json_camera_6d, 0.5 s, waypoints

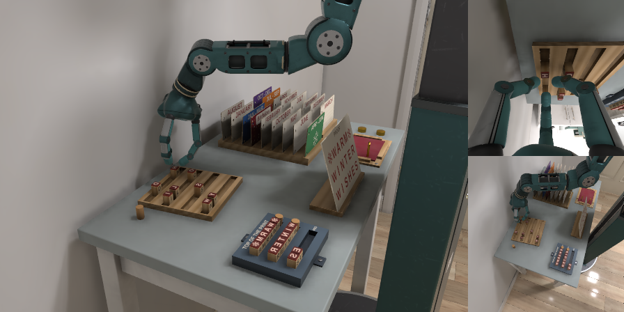R -141 6 962, -13 99 4, 64 12 -76, 24, tips 0 -20 152, 17 10 153, -18 10 152. Base. Camera 472, -1 -90 -43
{"arm": {"position": [-0.141, 0.006, 0.962], "rotation": [0.761, 0.074, 0.645, 0.635, 0.119, -0.763], "gripper": 0.024, "thumb": [0.000, -0.020, 0.152], "index": [0.017, 0.010, 0.153], "middle": [-0.018, 0.010, 0.152]}, "base": [0.000, 0.000, 0.000]}

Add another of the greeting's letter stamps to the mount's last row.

{"arm": {"position": [-0.142, 0.012, 0.967], "rotation": [0.761, 0.073, 0.644, 0.634, 0.126, -0.763], "gripper": 0.024, "thumb": [0.000, -0.021, 0.152], "index": [0.018, 0.010, 0.153], "middle": [-0.018, 0.010, 0.152]}, "base": [0.000, 0.000, 0.000]}
